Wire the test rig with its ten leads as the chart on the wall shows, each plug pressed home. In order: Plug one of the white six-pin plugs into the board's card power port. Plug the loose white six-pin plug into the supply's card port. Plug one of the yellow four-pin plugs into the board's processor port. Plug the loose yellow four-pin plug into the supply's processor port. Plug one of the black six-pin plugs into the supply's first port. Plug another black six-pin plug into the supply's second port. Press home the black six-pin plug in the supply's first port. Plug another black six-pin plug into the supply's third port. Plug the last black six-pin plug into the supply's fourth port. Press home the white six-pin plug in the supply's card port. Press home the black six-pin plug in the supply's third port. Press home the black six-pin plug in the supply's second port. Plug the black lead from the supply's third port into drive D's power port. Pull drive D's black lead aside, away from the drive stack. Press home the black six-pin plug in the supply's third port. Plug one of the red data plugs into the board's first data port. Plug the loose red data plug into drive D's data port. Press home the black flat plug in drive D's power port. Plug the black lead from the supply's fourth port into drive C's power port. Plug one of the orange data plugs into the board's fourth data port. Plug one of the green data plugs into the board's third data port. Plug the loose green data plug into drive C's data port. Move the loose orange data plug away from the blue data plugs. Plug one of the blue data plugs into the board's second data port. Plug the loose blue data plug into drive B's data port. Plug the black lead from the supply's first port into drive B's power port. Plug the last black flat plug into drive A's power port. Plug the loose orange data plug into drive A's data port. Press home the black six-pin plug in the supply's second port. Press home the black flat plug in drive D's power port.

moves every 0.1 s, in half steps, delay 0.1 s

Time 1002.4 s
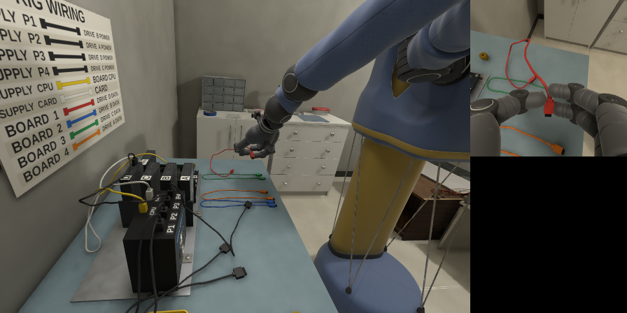C524 R516576436480575563595500530004t500485659i515508660m485516661e592438326

R484478440525472512500e604568440
R484478440524472513500t500506497e601572449
R481478440521472513500e602574453
R480480442520472514500t500505497e598578460
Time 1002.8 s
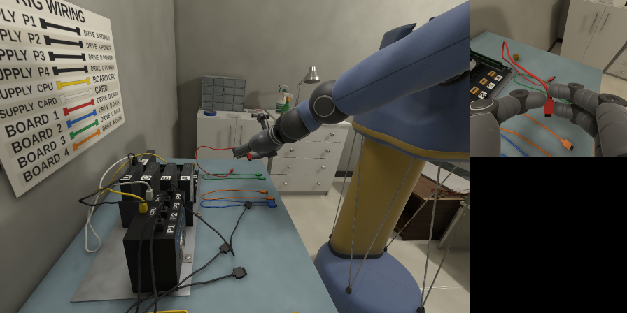C524 R512571422461561569587500549004t500485659i515508660m485516661e616450313

R479480445520470514500t500506497i500496498e588576470
R478480446518468516500
R477482447517468514500m500493497
R474484447515468516500t500508495i500495497m500492496
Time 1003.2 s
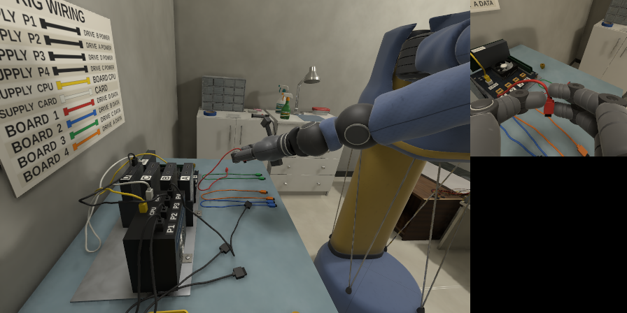C524 R506567410440546566574500567004t500485659i515508660m485516661e636465306

R472484449514468517500i500494497
R471484450511466517500t500509495m500491496e554584495
R469484452511466517500t500510494i500493496m500490495e545580498
R469484454510466519500
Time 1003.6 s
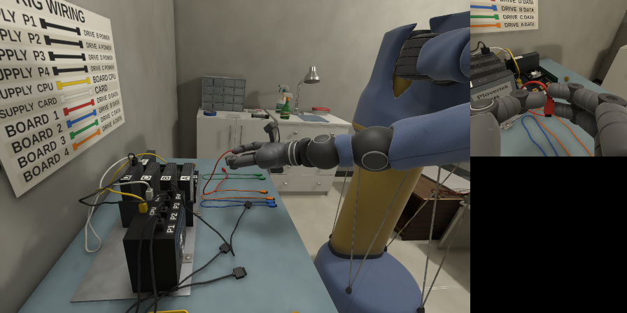C524 R499563398422532553556500583004t500486658i515507659m485516661e650482304

R469486454507466518500
R468486453507466518500
R468484453505466520500
R468482453505466520500e511602517
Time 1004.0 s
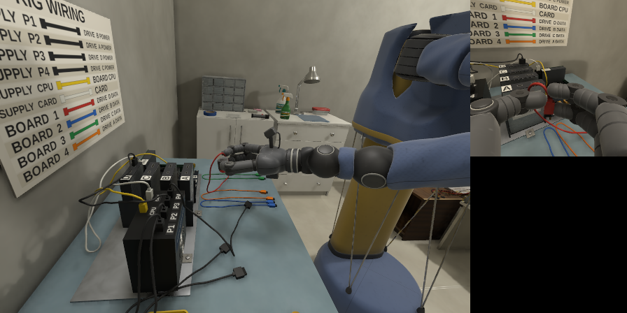C524 R492561387408519534535500594003t500486658i515507659m485516661e658500305

R467482454504466521500e503602520
R465484456503466520500
R457488467501468518500
R447492480501470518500
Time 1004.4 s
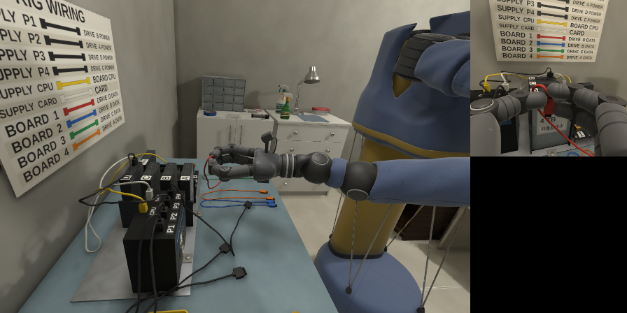C524 R484558375401505511511500599003t500486658i515507659m485516661e659520308

R442498501498480513500e442594532
R447502521498490507500e436556520
R452502531t500508496i500494497m500491496
R456504532i500495497m500492496
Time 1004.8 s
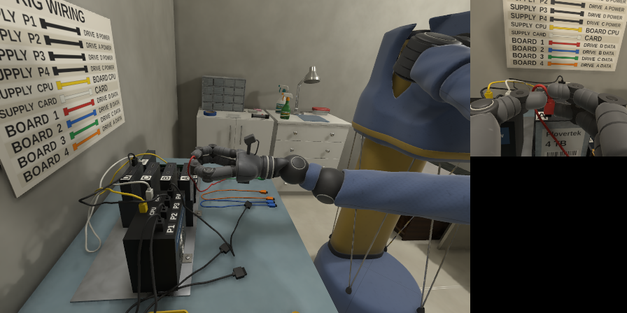C524 R472558375400498500500501600003t500486658i515507659m485516661e649538314

R473500521t500505498i500497499m500494497
R491498511t500504498m500495498
hold
Ri500497498
